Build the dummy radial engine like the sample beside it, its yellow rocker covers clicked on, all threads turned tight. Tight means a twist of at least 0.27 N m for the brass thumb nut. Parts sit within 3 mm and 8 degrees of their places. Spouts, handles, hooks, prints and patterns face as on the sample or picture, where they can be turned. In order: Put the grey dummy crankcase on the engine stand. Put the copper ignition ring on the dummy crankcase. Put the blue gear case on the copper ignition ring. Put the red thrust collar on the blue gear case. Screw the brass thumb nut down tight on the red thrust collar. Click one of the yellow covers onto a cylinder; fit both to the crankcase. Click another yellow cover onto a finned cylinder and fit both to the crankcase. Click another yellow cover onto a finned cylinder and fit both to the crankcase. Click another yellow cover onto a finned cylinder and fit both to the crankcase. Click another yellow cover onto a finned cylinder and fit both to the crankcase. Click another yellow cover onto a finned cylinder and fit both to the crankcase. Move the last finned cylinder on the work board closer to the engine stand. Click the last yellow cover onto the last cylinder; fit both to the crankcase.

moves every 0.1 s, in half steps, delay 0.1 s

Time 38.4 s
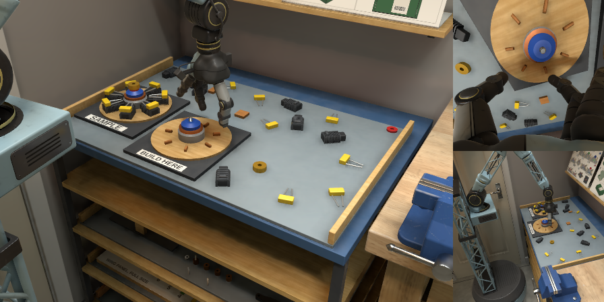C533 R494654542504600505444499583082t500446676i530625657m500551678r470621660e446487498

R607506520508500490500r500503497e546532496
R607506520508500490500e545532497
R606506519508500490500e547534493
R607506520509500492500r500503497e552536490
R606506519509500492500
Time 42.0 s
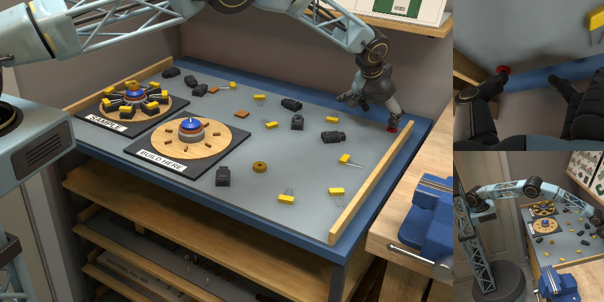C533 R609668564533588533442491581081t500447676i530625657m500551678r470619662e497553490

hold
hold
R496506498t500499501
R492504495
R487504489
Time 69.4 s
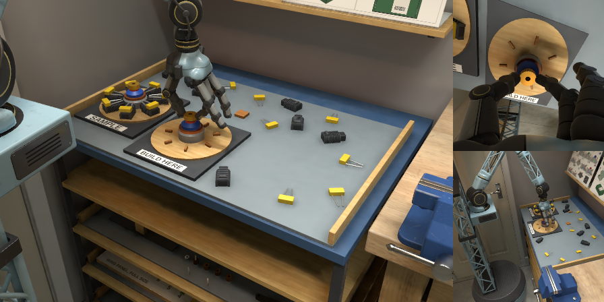C533 R474652538500600500586500449029t500472676i530594676m500524678r470602674e406490525

R500502500500604500500e454532541
R500502500499602498500
R498504501499600498500
R500504500500598500500
R500504500500598500500
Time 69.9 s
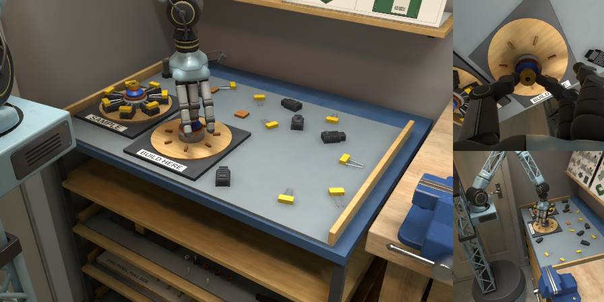C533 R474652538500600500513500401029t500471676i530594676m500523677r470602674e395497534

R500502500500598500500e463540536
R500502500500596500500
R501504502498594501500
R503504501498594501500
R503504501500590500500t500505499m500493498r500504498
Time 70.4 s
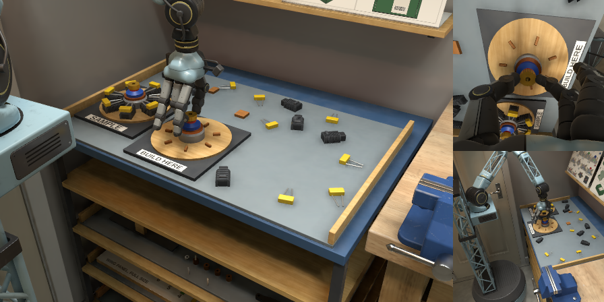C533 R474652538500600500434500425029t500472676i530594676m500523677r470602674e387506542

R502504499499578498500t500501500m500498500r500501499e474534522
R502502499499558498500t500499500m500499500r500501500
R501502502500530500500t500498500m500499500r500499501
R500502500500510500500t500498500m500500499r500496503
Rt500498500m500501500r500497502
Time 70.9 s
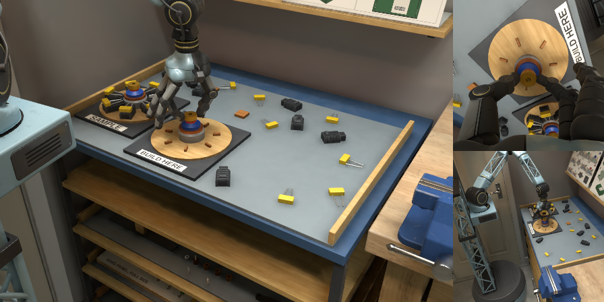C533 R474652538500600500406500467032t500471676i530594676m500525678r470603673e383511545

R500500500500500500500t500496500i500506498m500504500r500504498
Ri500516492m500506500r500512492
Ri500520489r500512492
Ri500518488m500503500r500516488
R500502500500496500500i500515489r500512491
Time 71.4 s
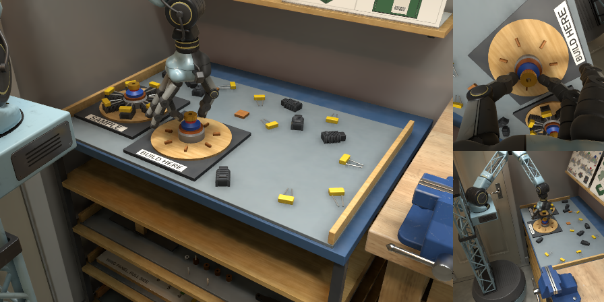C533 R474652538500600500406500467041t500467676i530611668m500531678r470608670e383511545

R499504503500486500500i500510492
R500506504500474500500i500507494
R499504503500458500500r500505496e510492494
R500502500500444500500r500505496
R500498500500426500500i500501499r500505496
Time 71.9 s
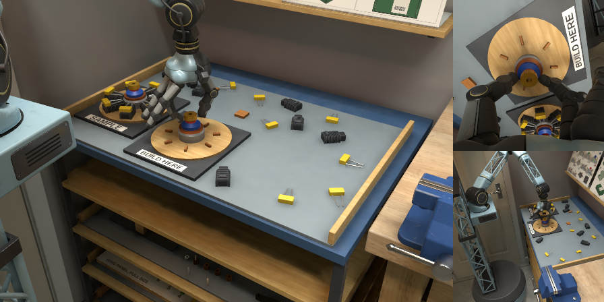C533 R474653538500600500416500446042t500467676i530624657m500531678r470617664e386509544

R500498500500414500500r500505496e526468478
R500498500501408502500r500505495
R500500500500406500500
R502500499500406500500r500504496e532468472
R500500500500404500500r500503497
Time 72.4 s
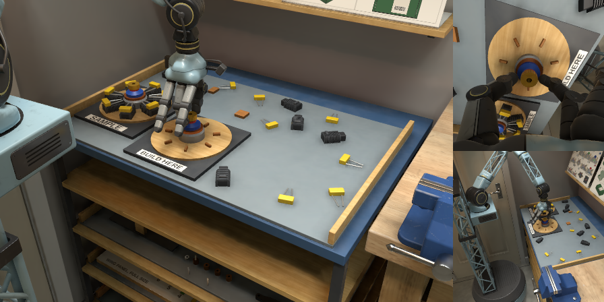C533 R474653538500600500478500402042t500467676i530624657m500531678r470620661e393500537

R500500500500402500500r500503497
R500498500500402500500e535470468
R500498500501404502500r500503497
R498500501501402502500r500506494
R500500500500400500500
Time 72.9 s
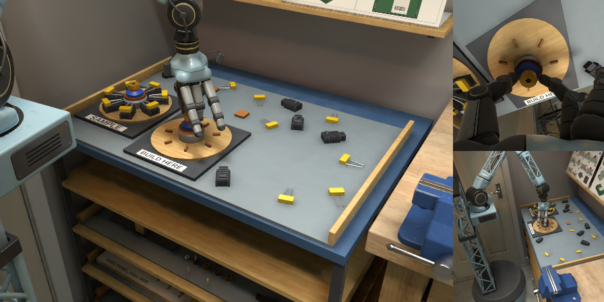C533 R474653538500600500561500420042t500467676i530624657m500531678r470618663e403493529

R501498497500396500500e538476466
R500498500500394500500
R500500500501394502500
R502500499501394502500
R502498499501394502500
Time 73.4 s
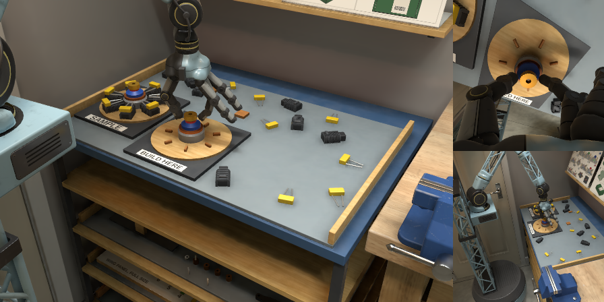C533 R474653538500600500600500502042t500467676i530624657m500531678r470619662e414487519

R500498500500390500500
R498500501500388500500e537488464
R500500500500388500500
R500500500501388502500
R500498500501388502500
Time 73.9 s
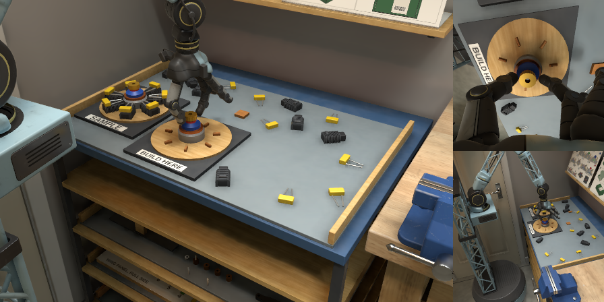C533 R474653538500600500553500585042t500467676i530624657m500531678r470619662e425483509

R502498499500390500500
R500500500500390500500e536494470
R500500500500388500500
R500500500501388502500
R501500497501398502500t500504499m500497500
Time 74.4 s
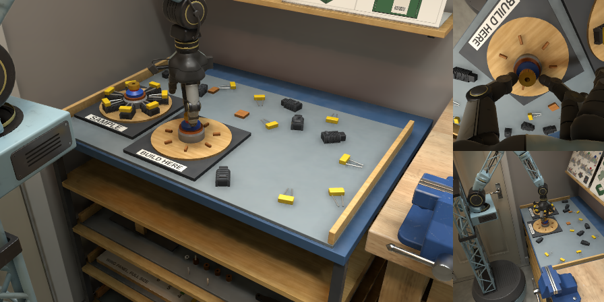C533 R474653539500600500456501590042t500467676i530624657m500531678r470619662e435482500

R499500498500420500500t500506499m500496500
R498500501500448500500m500496500
R498500501500476500500t500505500m500496500
Rt500499500m500496500
Rt500499500m500496500
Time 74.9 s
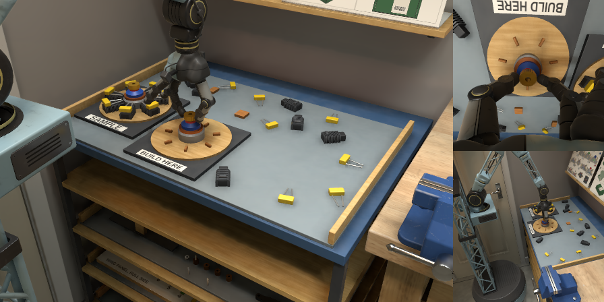C533 R474653538500600500417500556032t500471676i530624657m500527678r470619662e439482496

R500500500500512500500t500502500m500498500
R500500500500532500500t500505499i500497503m500494498r500504497
R500500500500560500500t500509498i500494505m500490497r500499501e475500521
R500500500500590500500i500493506m500489496r500495504
R500500500500608500500t500508498i500492506m500488497r500491507
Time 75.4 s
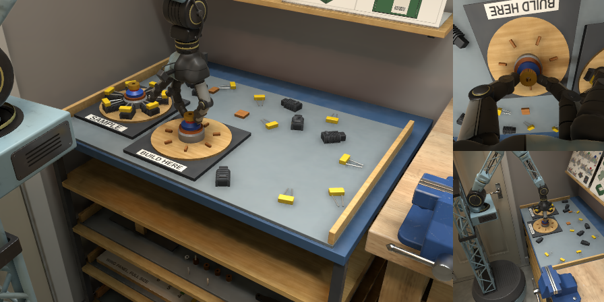C533 R474653538500600500437500578030t500472676i530621660m500525678r470620661e435482500

R500500500500614500500i500492506r500491506
R498500501500614500500i500492506m500489497r500493505
R498500501500614500500i500492505r500494504e454506541
R498500501500614500500i500492505r500492505
R498500501500614500500i500492505r500495503
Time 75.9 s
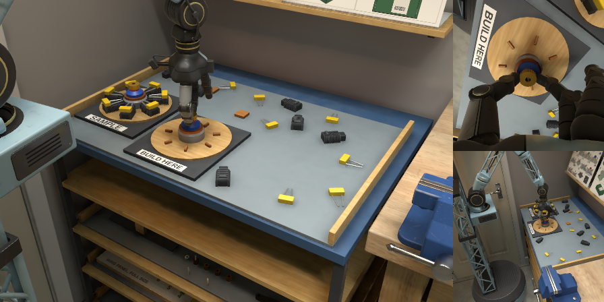C533 R474653538500600500534500594029t500472676i530609668m500524678r470608670e425483509

R498500501500614500500i500492505r500496502
R498500501500616500500i500492504r500497501
R499500503497614499500i500492504r500497502
R498500504498612501500i500494503r500496502
R498500504500608500500e451522543
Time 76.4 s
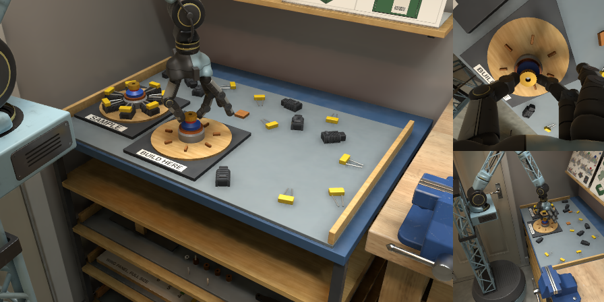C533 R474653538500600500598500520029t500472676i530598675m500524678r470602673e414487519

R499500503499606498500
R499500503499604498500
R499500503500602500500i500499500r500498501
R501500502500600500500
R502500503500600500500
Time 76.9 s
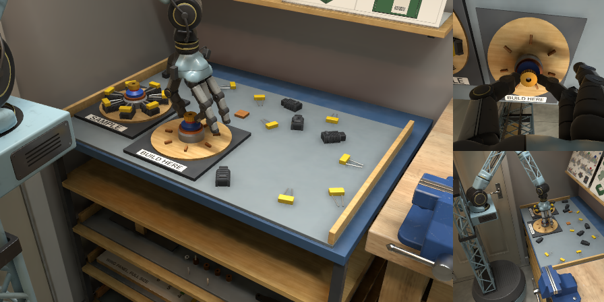C533 R474653538500600500574501433029t500473676i530595676m500525678r470598675e403493529

R502500503499600498500e455532538
R501500502500598500500
R501500502500596500500
R503500501500596500500e462536534
R503500501499596498500
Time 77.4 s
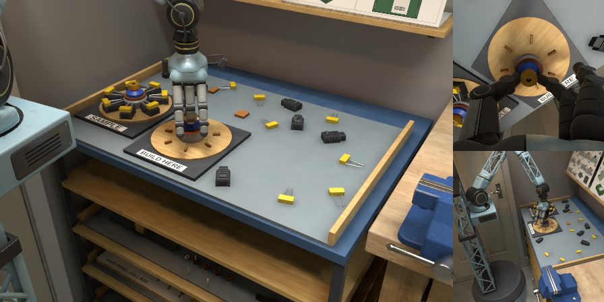C533 R474653538500600500495500400029t500473676i530594676m500526678r470597676e393501537

R503500501499596498500
R502500499500594500500
R502500499500592500500
R502500499500588500500t500504499m500492498e471536526
R502500499500576500500t500501500m500498500
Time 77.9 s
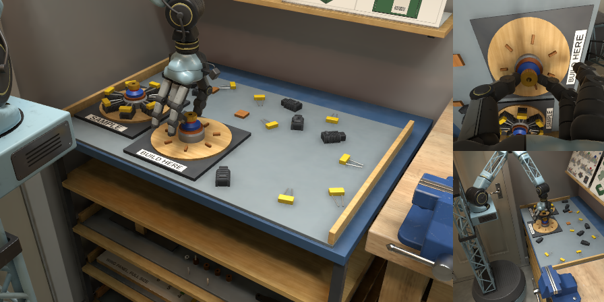C533 R474653538500600500422500437029t500474676i530594676m500526678r470597676e385510544

R502500499500556500500t500499500m500501500
R502500499500530500500
Rt500499500m500501500
Rt500499500
Rt500496500m500503500
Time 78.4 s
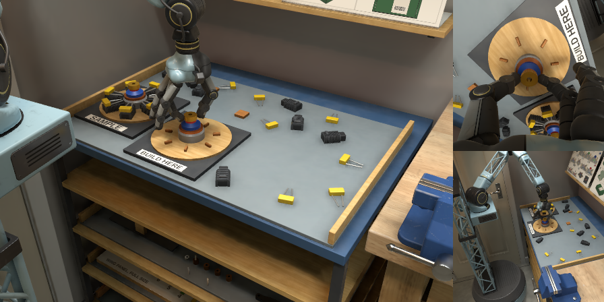C533 R474653538500600500406500467033t500472676i530594676m500529679r470597676e383512546

Rt500495500i500513494m500504500r500511494
Ri500517491m500504499r500516490
Ri500520488m500501500r500520487
R499500498500498500500i500516489r500515489
R499502498500486500500t500499500i500514490m500499500r500512491
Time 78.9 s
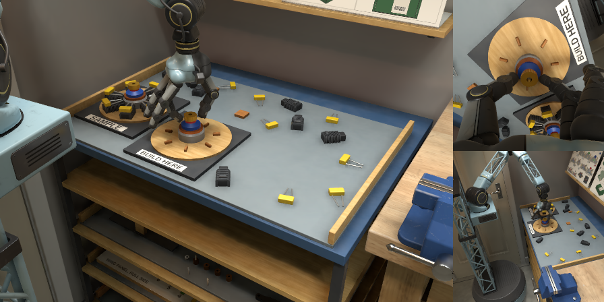C533 R474653538500600500406500466042t500467676i530615665m500532678r470616664e383512546

R499504498500474500500i500509493r500508494
R500504500500460500500i500505495r500505496
R500502500500448500500r500502498e513486490
R500500500500428500500i500502498
R500498500500414500500r500502498
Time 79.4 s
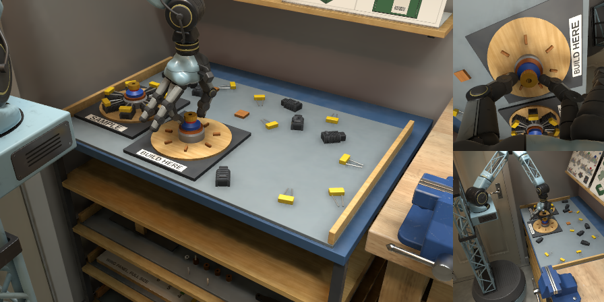C533 R474654538500600500427500432041t500467676i530624657m500531678r470622659e386509544

R500498500500408500500r500504496
R500498500500406500500e530470476
R500500500500406500500r500504496
R500500500500406500500
R502500499500406500500
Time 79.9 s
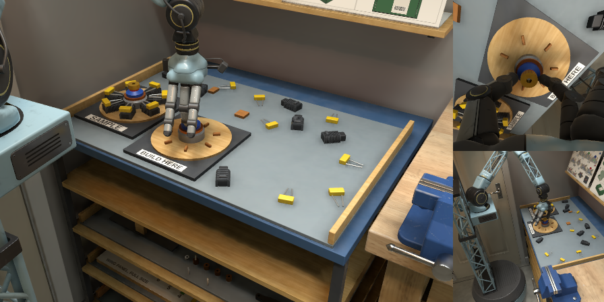C533 R474654538500600500502500400041t500467676i530625657m500531678r470622659e395500537

R500498500500404500500r500503497e533470469
R498498501500402500500
R498498501500402500500
R499500498501402502500r500505496
R502500499501400502500e541476467
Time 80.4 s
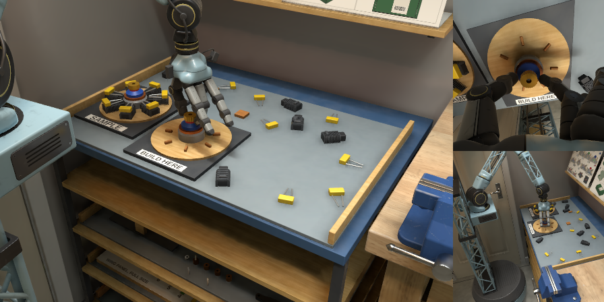C533 R474653538500600500578500437041t500467676i530625657m500531678r470622660e404492528

R500500500500398500500r500503497
R500500500500396500500
R500498500500396500500
R502498499501398502500
R500498500500408500500t500504500m500496500
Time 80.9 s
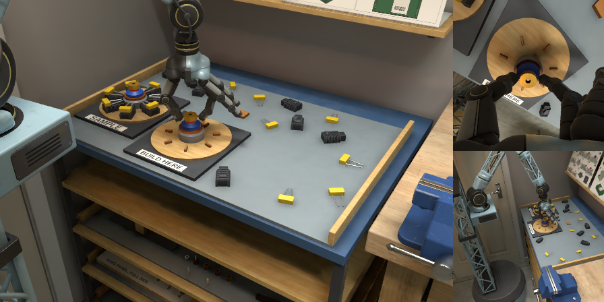C533 R474653538500600500597500525041t500467676i530625657m500531678r470625657e415487518

R500500500500426500500t500506500m500495500
R500500500500450500500m500495500
Rt500506500m500495500
Rt500501500m500495500
R500500500500500500500m500495500
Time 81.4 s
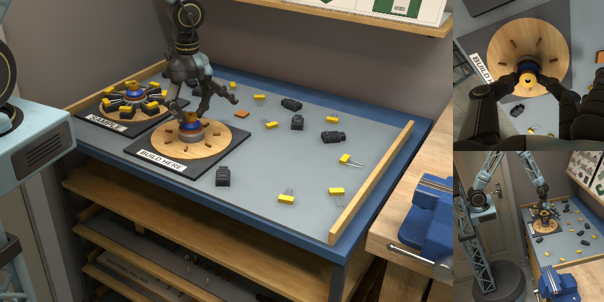C533 R474653538500600500581500559031t500471677i530625657m500525678r470625657e419485514

R500500500500510500500t500505498i500499501m500494498r500499501
R500500500500532500500t500515495i500495505m500482493r500494505
R499500498500560500500t500523492i500493506m500471487r500493506e475510524
R500500500500586500500t500525490i500493506m500467484r500493506
R500500500500602500500i500492506m500467484r500492506
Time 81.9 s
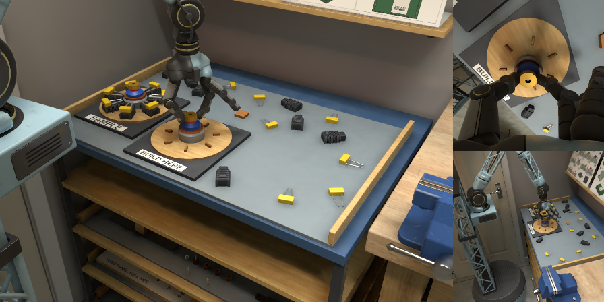C533 R474654538500600500597500525027t500473676i530619662m500523678r470619662e415487519

R500500500500608500500i500492506r500492506
R500498500500602500500i500492506m500466485r500492506e455522538
R500498500500582500500i500492505r500492505
R500498500500560500500i500492505r500492505
R500498500500540500500t500523491i500492505r500492505
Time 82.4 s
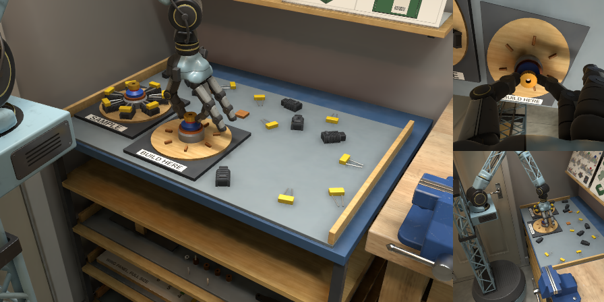C533 R474654538500600500585500448026t500474676i530607670m500523678r470607670e406491527

R500498500500524500500i500492504m500466484r500492505
R500498500500512500500
R500498500500506500500
R500498500500504500500i500495502r500499500
hold
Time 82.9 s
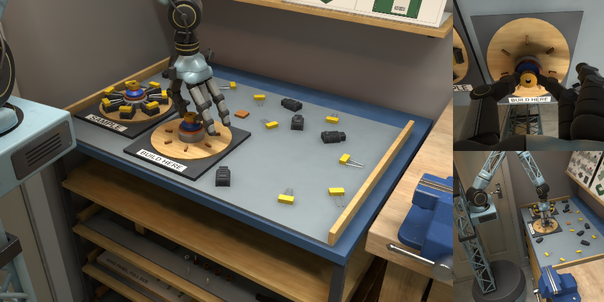C533 R474654538500600500578500437026t500474676i530598675m500523678r470599675e404492528

hold
Rr500498501
hold
hold
R498496501
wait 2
R500496500500528500500
R500498500500556500500
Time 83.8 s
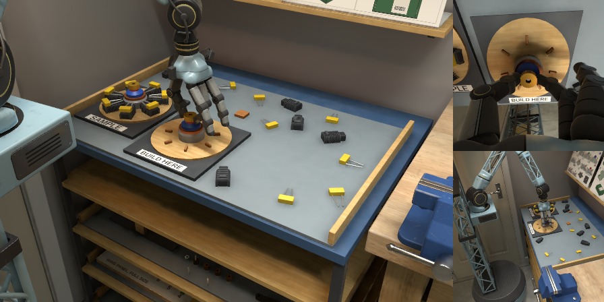C533 R474654538500600500573500432026t500474676i530595676m500523678r470597676e403493529

R498498501500572500500e467522527
R500496500500574500500
R500496500500556500500
R500498500500534500500
R500498500501516502500
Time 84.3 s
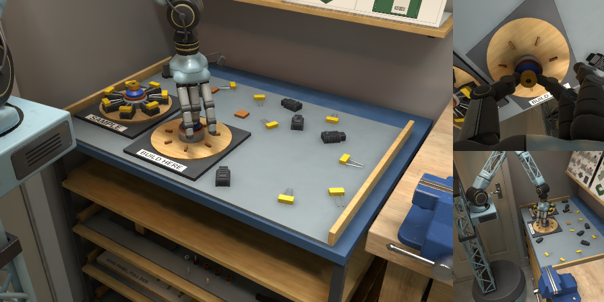C533 R474654538500600500530500405026t500474676i530595676m500523678r470597676e397498534

R500496500501508502500
hold
hold
R498496501500528500500
R498498501500556500500e473520521
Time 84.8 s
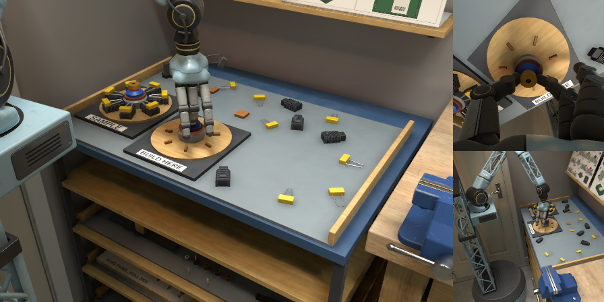C533 R474654538500600500520500402026t500474676i530595676m500523678r470597676e397498535

R498498501500574500500
R498496501500574500500
R500498500500556500500
R498498501502534499500
R498496501502516499500
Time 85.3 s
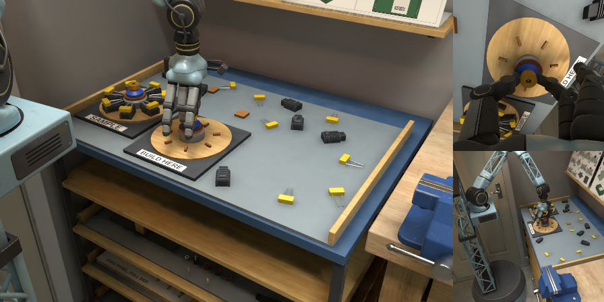C533 R474654538500600500468500405026t500474676i530595676m500524678r470597676e391504540

R500496500500508500500
hold
hold
R498496501500528500500
R498498501500556500500e475522517
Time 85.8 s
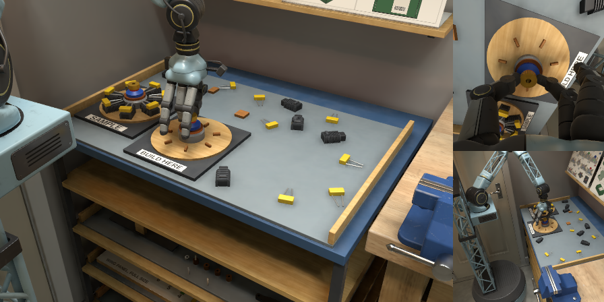C533 R474654538500600500459500409026t500474676i530595676m500524678r470597676e390505541

R499498503500574500500
R500496500502574499500
R500496500502556499500
R501496502500534500500
R501496502500518500500
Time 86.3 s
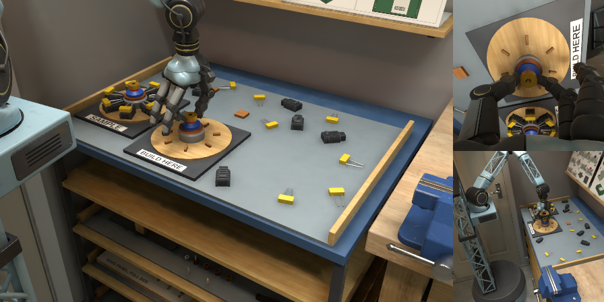C533 R474654538500600500418500442026t500474676i530595676m500524678r470597676e385510545

R501496502500508500500
hold
hold
R501496502500518500500
R501496502499534498500e483514510
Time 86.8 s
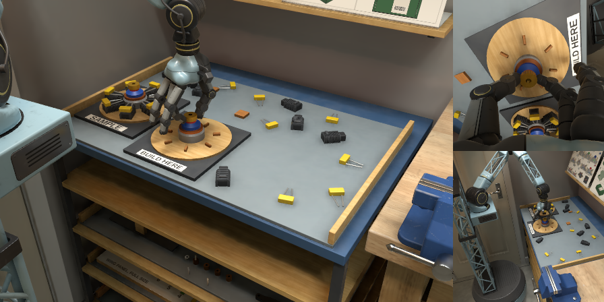C533 R474654538499600500414499449026t500474676i530595676m500524678r470597676e385511545

R501496502499544498500
R500496500502544499500
R501498502502534499500
R501496502500520500500
R501496502500510500500
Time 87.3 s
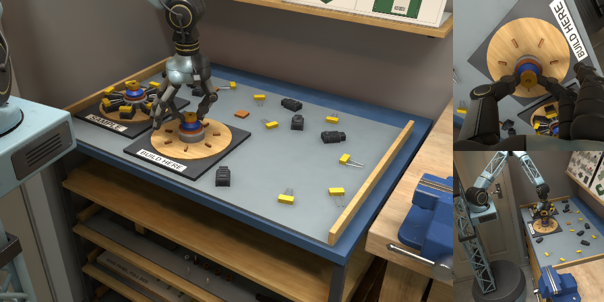C533 R474654538500600500402500478026t500474676i530595676m500524678r470597676e382514547

Re495504503
R501496502502502499500
hold
hold
R501496502500502500500
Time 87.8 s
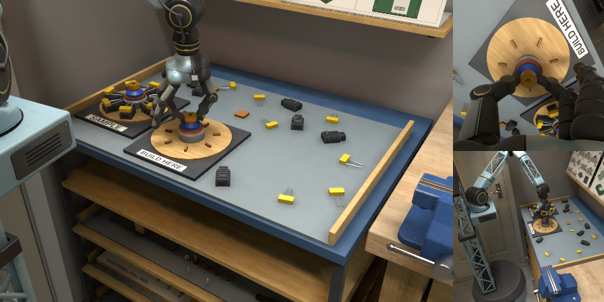C533 R474654538500600500402500481026t500474676i530595676m500524678r470597676e382515548

R501496502500504500500
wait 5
Rt500512496m500481493
Rt500501500m500499500
Rt500499500m500501500
hold
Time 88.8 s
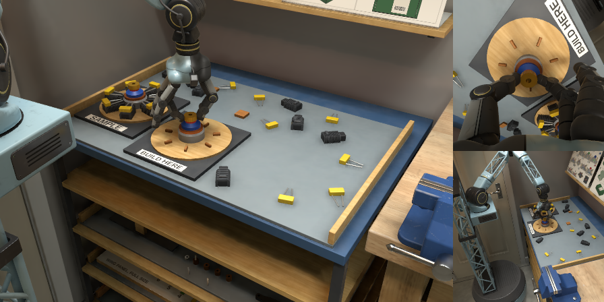C533 R474653538500600500401500483030t500473676i530595676m500526679r470597676e382515548

Rt500499499m500499499
Rm500500499
Rt500495500i500502499m500504500r500502499
Rt500493500i500515492m500505500r500514492
Rt500495500i500517491r500517490
Ri500516490m500502500r500516490
Ri500515489r500514490
